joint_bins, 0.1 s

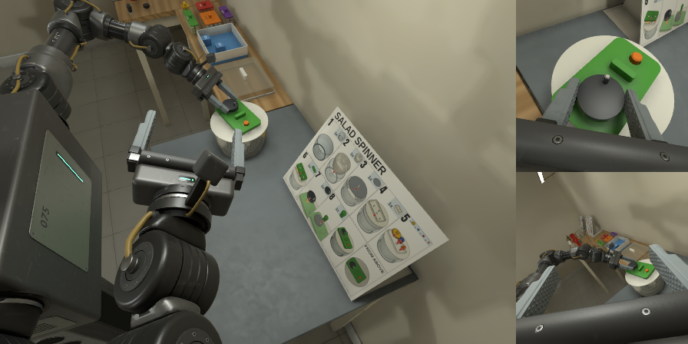R joints 89 48 -42 142 -42 -5 -36, 389 -52 518, 27 96 -7, 91 -28 -31, 110. L joints 89 86 -105 116 -24 4 -102, 513 404 157, 61 -52 -60, -64 -77 0, 55. Torso joints 775. Camera 395 -357 818, 16 56 -81, 96 -29 -2

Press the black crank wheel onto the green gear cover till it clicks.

128 128 128 128 128 128 127 255 128 128 128 127 128 128 128 105 128
